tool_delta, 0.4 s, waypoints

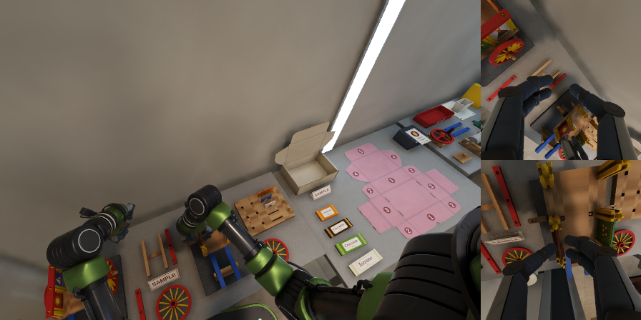R -143 784 276, 9 100 3, 92 -10 38, 12, tips 0 -15 145, 12 14 147, -12 14 146. L -364 672 277, -19 94 30, 34 -22 91, 26, tips 0 22 145, 12 -20 146, -12 -21 146. Base. Head -10 51. Camera 1793, 0 78 62, 100 0 0

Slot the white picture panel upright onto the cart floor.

R523600482501496551501t500501500i500499500m500500500 L500500500500500500499t500500500i500500500m500501500 B500500500
